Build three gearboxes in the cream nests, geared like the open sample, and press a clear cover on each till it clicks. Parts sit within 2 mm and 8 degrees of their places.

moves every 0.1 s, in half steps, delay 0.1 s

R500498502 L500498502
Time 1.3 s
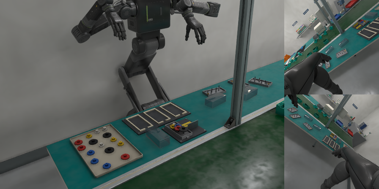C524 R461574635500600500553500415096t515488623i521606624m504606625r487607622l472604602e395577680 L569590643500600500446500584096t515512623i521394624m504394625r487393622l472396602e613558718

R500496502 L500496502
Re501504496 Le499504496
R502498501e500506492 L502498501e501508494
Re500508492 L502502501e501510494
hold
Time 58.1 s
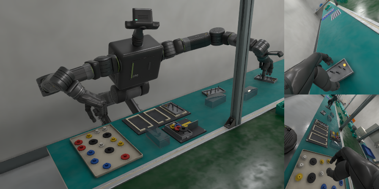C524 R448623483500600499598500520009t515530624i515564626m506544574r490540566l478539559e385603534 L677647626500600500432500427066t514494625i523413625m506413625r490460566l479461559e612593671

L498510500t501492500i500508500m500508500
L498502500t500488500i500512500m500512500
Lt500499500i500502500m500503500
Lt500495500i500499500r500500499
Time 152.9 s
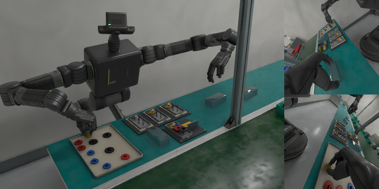C524 R433647496500600500592500540001t515533624i516555626m507543571r490540563l479539557e345606521 L588623574499600500573501568059t515490625i524416625m506416625r490460566l479461560e580597655

R567482537
R583492545i500495498m500500499r500501499l500501499e546498454
R590492548
R590484548
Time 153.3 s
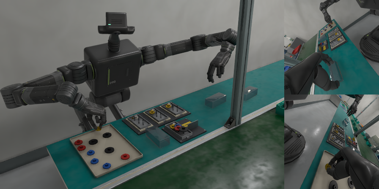C524 R445643502500600500592500540001t515533624i517555626m507543568r490540561l479540555e352606514 L588623574499600500573501568059t515490625i524416625m506416625r490460566l479461560e580597655

R588476548
R588470546
R588472546e581484453
R583484545500502498500
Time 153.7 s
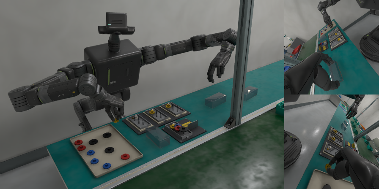C524 R464639512500600500592500540001t515533624i516555626m507544568r490541561l478540555e367605503 L588623574499600500573501568059t515490625i524416625m506416625r490460566l479461560e580597655

R576498541
R557512531
R536516520
R515514511
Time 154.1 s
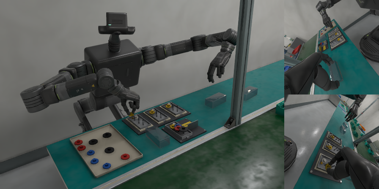C524 R480638521500600500592500539001t515533624i516555626m507544568r490541561l478540555e383603497 L588623574499600500573501568059t515490625i524416625m506416625r490460566l479461560e580597655

R503508503
hold
hold
hold
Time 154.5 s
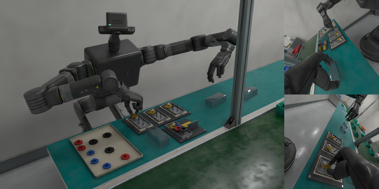C524 R482641522500600500592500539001t515533624i516555626m507544568r490541561l478540555e386604496 L588623574499600500573501568059t515490625i524416625m506416625r490460566l479461560e580597655

hold
hold
R496498499
hold
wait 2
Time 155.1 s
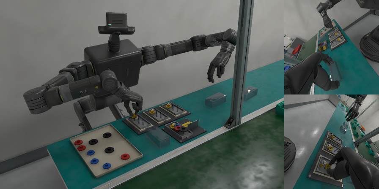C524 R482641522500600500592500539001t515533624i516555626m507544568r490541561l478540555e385604496 L588623574499600500573501568059t515490625i524416625m506416625r490460566l479461560e580597655

R498500500
R498502500
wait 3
R499498504
R501500506
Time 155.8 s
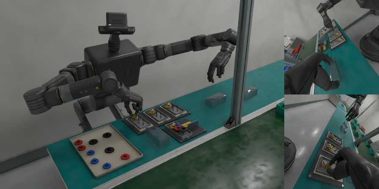C524 R482641522500600500592500539001t515533624i516555626m507544568r490541561l478540555e385605496 L588623574499600500573501568059t515490625i524416625m506416625r490460566l479461560e580597655

hold
R499502502
R498504500
R498508500
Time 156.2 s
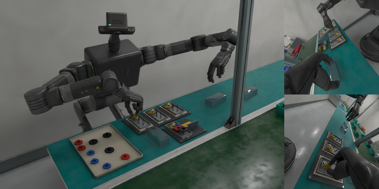C524 R483642523500600500592500539001t515533624i516555626m507544568r490541561l478540555e386605496 L588623574499600500573501568059t515490625i524416625m506416625r490460566l479461560e580597655

R498512500
R496516501t500504499i501496499r500501499
Rt500501500i500499500r500500499
Rt500499500i500501500r500499500
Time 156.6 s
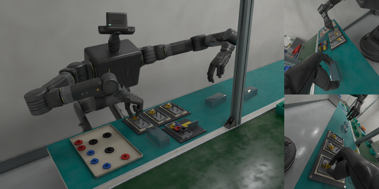C524 R482644522500600500592500539001t515533624i516555626m507544568r490541560l478540555e386606496 L588623574499600500573501568059t515490625i524416625m506416625r490460566l479461560e580597655

R498496500500500500500t500498500i500501500r500500501
Rt500498500i500502500
Rt500498500i499503500
Rt500495500i499507500m500500501r500500501l500500501
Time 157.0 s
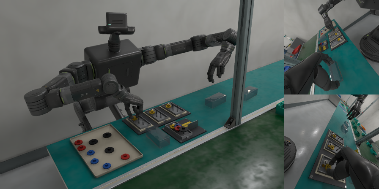C524 R482645522500600500592500539004t515531625i516556626m507543568r490541561l478540555e385606496 L588623574499600500573501568059t515490625i524416625m506416625r490460566l479461560e580597655

Rt500498500i499507500m500500502r500500502l500500502
Rm500500505
Rt501501500r500500502l500500502
Rm500499503r500500502
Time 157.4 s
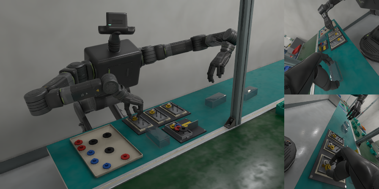C524 R482645522500600500592500539010t515528625i515563626m507543570r490541562l478540556e385606496 L588623574499600500573501568059t515490625i524416625m506416625r490460566l479461560e580597655

Rt500501500m499500502r500500502l500500502
R498496500r500500502
R496496499
R496492499r500499501l501499501
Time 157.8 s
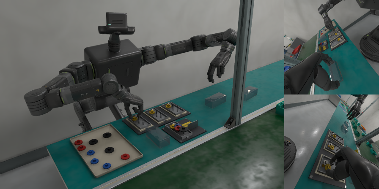C524 R482644522500600500592500539009t515529625i515564626m506543574r490541565l478540558e385606496 L588623574499600500573501568059t515490625i524416625m506416625r490460566l479461560e580597655

R496484501
R496472501e504484501
R496458501e506476501
R498448500e504476499
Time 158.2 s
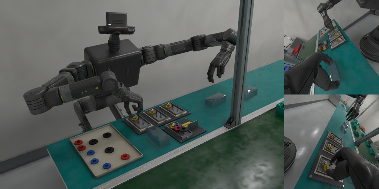C524 R482640522500600500592500539009t515530625i515564626m506543574r490540566l479539559e385605496 L588623574499600500573501568059t515490625i524416625m506416625r490460566l479461560e580597655

R498454500e508482498
R498464500e504486499
R498480500
hold
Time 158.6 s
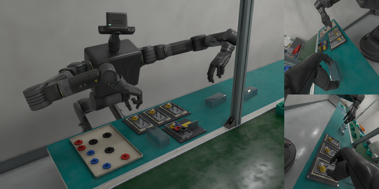C524 R482632522500600500592500539009t515530625i515564626m506543574r490540566l479539559e386600496 L588623574499600500573501568059t515490625i524416625m506416625r490460566l479461560e580597655

hold
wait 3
Rt500496501i499506501
Rt500483502i499520502
Rt500469501i500533500
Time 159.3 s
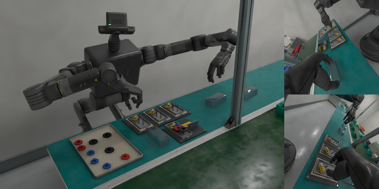C524 R482632522500600500592500539010t515529625i515565626m506543574r490540566l479539559e386600496 L588623574499600500573501568059t515490625i524416625m506416625r490460566l479461560e580597655

Rt500464498i500534497
Rt501473496i501523495
Rt500485497
hold
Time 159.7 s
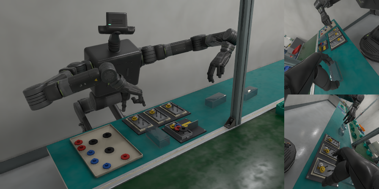C524 R482632522500600500592500539064t515493625i515602625m506543574r490540566l479539559e386600496 L588623574499600500573501568059t515490625i524416625m506416625r490460566l479461560e580597655

hold
R493500487t500503501i500501500
R489502474t500506502i500497501
R483504457t500507502i500495501m501500497r500501498l500500498
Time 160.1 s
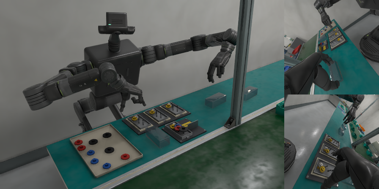C524 R482632521500600500592500539070t515488623i515601625m506543574r490540566l479539559e386600496 L588623574499600500573501568059t515490625i524416625m506416625r490460566l479461560e580597655

R480504445i500496500m500500501r500500501l500500501
R477506440500502500500t500504500i500498500m500500501r500500501l500500501
R477506440t500505499i500498499
R477506440t500508500i500496500
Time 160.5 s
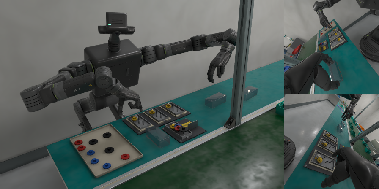C524 R478633511500600500592500539060t515495625i515597626m506543574r490540566l479539559e382603497 L588623574499600500573501568059t515490625i524416625m506416625r490460566l479461560e580597655

R479506439t500505500i500494500
R479508439500502500500t500504499i499495499
R479506439t500504496i499494494e495500503
R479506439t500507492i500495494
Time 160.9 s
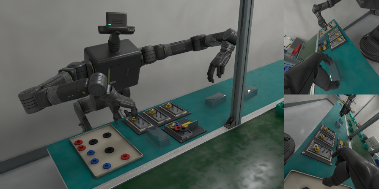C524 R474635498500600500593500538050t515502625i515591626m506543574r490540566l479539560e379605498 L588623574499600500573501568059t515490625i524416625m506416625r490460566l479461560e580597655

R477506440t500506490i500494489
R477508442500502500500t500509486
R479506439t500505491i500494490
R479506439t501506493i501496493
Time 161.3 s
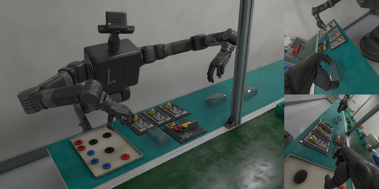C524 R470637485500600501593500537037t515511614i515582615m506543574r490540566l479539560e378605499 L588623574499600500573501568059t515490625i524416625m506416625r490460566l479461560e580596656

R479506439t501504497i502493495
R479506439498502500500t501505498i501496498
R479506441t501505499i501494500
R479506441t500505500i500495500
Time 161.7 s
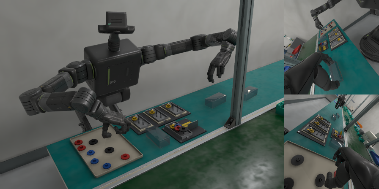C524 R466639471500600500593500536027t516518607i517576608m506543574r490540566l479539560e380606498 L588623574499600500573501568059t515490625i524416625m506416625r490460566l479461560e580596656

R479506439500502500500t501506500i501493500e519496493
R479506441t501509500
R479506439t501508500i501495500
R479510441i500495500
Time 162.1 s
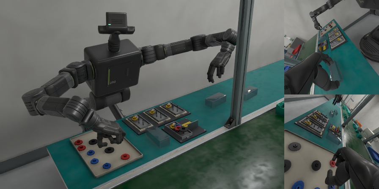C524 R462641459500600501594500535017t517524607i517569608m506543574r490540566l479539560e384606497 L588623574499600500573501568059t515490625i524416625m506416625r490460566l479461560e580597656

R480516445t500500499i500495500
R483518457
R488514470t500500499
R494508485t500501500
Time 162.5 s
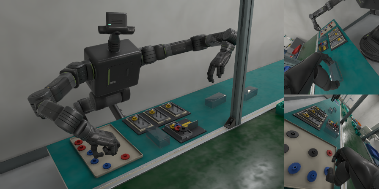C524 R459644447500600501594500535010t517529606i518564608m506543574r490540566l479539560e391607495 L588623574499600500573501568059t515490625i524416625m506416625r490460566l479461560e580597656

Rt500501500i501497499m500500499r500500499l500500499
R499500502t500501501i500499500m500501500r499500500l501500500
Rt500501500i500498499m500501500r500500499
Rt500502500i499501500m500500501r500500501
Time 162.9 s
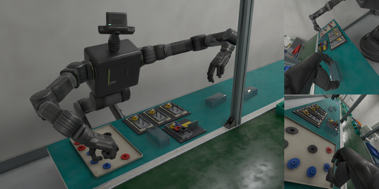C524 R458645445500600500594500535008t517530606i518562608m506544574r490540566l479539559e392607495 L588623574499600500573501568059t515490625i524416625m506416625r490460566l479461560e580597656

Rr501500500
Rr500500501
Rr499500500
Rr499500500
R499496502
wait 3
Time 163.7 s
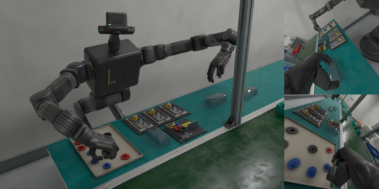C524 R458645445500600500594500535007t517532606i518563608m506543574r490540566l479539560e392607495 L588623574499600500573501568059t515490625i524416625m506416625r490460566l479461560e580597656

R500508500
R501520498
R501530498
R501530498
R500524500
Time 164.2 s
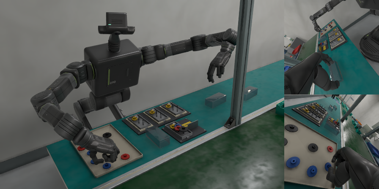C524 R459649444500600500594500535007t517532606i518563608m506543574r490540566l479539560e393609495 L588623574499600500573501568059t515490625i524416625m506416625r490460566l479461560e580597656

R498512500
hold
R499500502
Rt500502500i500497500
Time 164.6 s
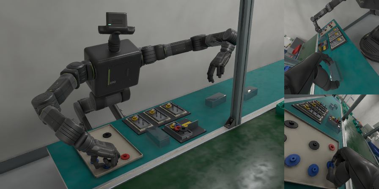C524 R459653444500600500594500535007t517532606i518563608m506543574r490540566l479539560e393611495 L588623574499600500573501568059t515490625i524416625m506416625r490460566l479461560e580597656

Rt500504500i500495500
Rt500504500
Rt500501500i500495500
Rt500497500i500495500
Rt500498500i500499500
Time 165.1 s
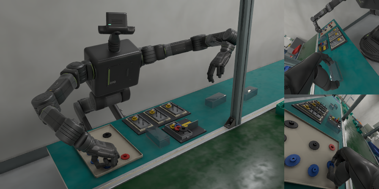C524 R459653444500600500594500535001t517535606i518559608m506543574r490540566l479539560e393611495 L588623574499600500573501568059t515490625i524416625m506416625r490460566l479461560e580597656

Rt500502499i500499499m500500499r500500499l500500499
Rt501505498i501498498m500500497r500500497l500500497
R498496500
R498490500t501505498i501495498m500500497r500500497
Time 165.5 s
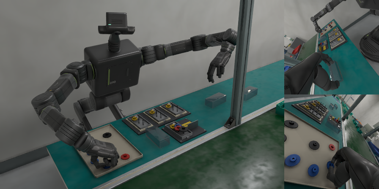C524 R459653444500600500594500535001t517534606i519557607m506543573r490540565l479539559e393611495 L588623574499600500573501568059t515490625i524416625m506416625r490460566l479461560e580597656

R501482504m500500497r500500497l501501497
R511474518t500504499m500500497e496486501
R524468537500496500500m500500497r500500497e490484502
R540472562500492500500m500500497r500501497l500500498
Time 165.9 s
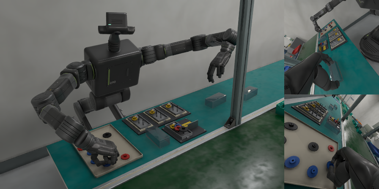C524 R460650445500600500594500535000t518535606i519556607m506543569r490540562l479540555e393609495 L588623574499600500573501568059t515490625i524416625m506416625r490460566l479461560e580597656

R555482581500490500500m500500497l500500498
R561478588500490500500
R562470592500488500500m500500497r500501498l500501498
R562470592500488498500e514488497
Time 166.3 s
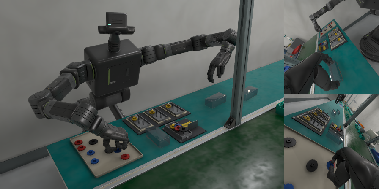C524 R470645461499600500591501541000t517535606i519556607m506543566r490541559l479540553e390608495 L588623574499600500573501568059t515490625i524416625m506416625r490460566l479461560e580597656

R562474592501488498500e519488495
R562484592502488500500m500501499r500501498l500501499e528492495
R564494591500488500500e535498493
R564496593500488500500e542500494
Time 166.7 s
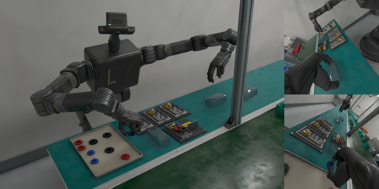C524 R483641480500600500587500549000t517535606i519556607m506544564r490541557l478541552e394606494 L588623574499600500573501568059t515490625i524416625m506416625r490460566l479461560e580597656

R565500595502490500500e548502494
R564498593501490498500e552498495
R562498594500488498500
R562498592500488500500
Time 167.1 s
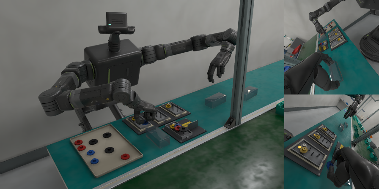C524 R497641500500600500583500556000t517535606i519556607m506544563r490542556l478542551e403605493 L588623574499600500573501568059t515490625i524416625m506416625r490460566l479461560e580597656

R562498592500490500500
R562498594500490498500e574494507
R562496594500488498500e577490510
R562496594502488500500e582490515
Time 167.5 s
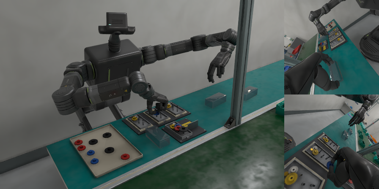C524 R510641520499600500578501562000t517535606i519556607m506544563r490542556l478542551e417605494 L588623574499600500573501568059t515490625i524416625m506416625r490460566l479461560e580597656

R564500591502488500500e585496518
R561502588500490498500e582496523
R553506580500492498500e574500525
R538506561e555502522
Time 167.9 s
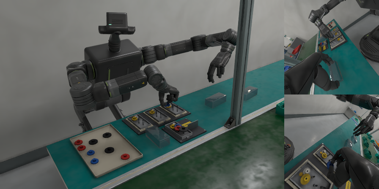C524 R524641539499600500573501569000t517535606i519556607m506544563r490542556l478542551e435603498 L588624574499600500573501568059t515490625i524416625m506416625r490460566l479461560e580597655

R521512536e534506514
R510508516
R501504504
R498500500500498500500
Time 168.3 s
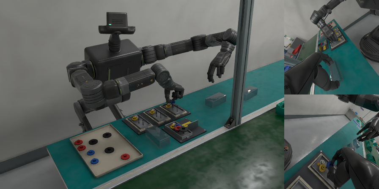C524 R530643548500600500571500570000t517535606i519556607m506544563r490542556l478542551e442603501 L588623574499600500573501568059t515490625i524416625m506416625r490460566l479461560e580597655

hold
hold
hold
R496500501
hold
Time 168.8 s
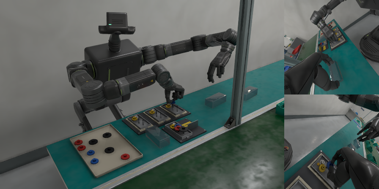C524 R530644548500600500571500571000t517535606i519556607m506544563r490542556l478542551e443603501 L588623574499600500573501568059t515490625i524416625m506416625r490460566l479461560e580597655

R498500499
hold
R498498500
hold
